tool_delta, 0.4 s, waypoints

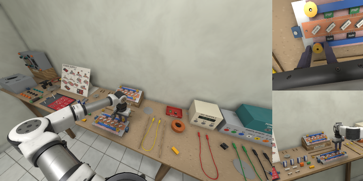R -96 582 422, 0 100 1, -95 0 30, 32. Base. Camera 638, 0 59 81, 100 0 0

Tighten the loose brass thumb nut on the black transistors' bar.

R500500501499500399500 B500500500
